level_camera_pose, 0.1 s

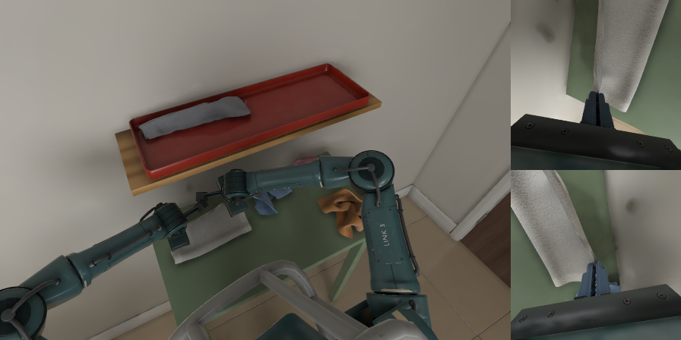R -92 744 536, -20 89 41, -40 -45 79, 4. L -233 748 434, -19 90 38, 40 43 -81, 3. Base. Camera 836, -1 75 67, 100 1 0
R477686384480589541460455579004 L442687359481590538540543419003 B500500500

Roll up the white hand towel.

L442687358481591538540542419003
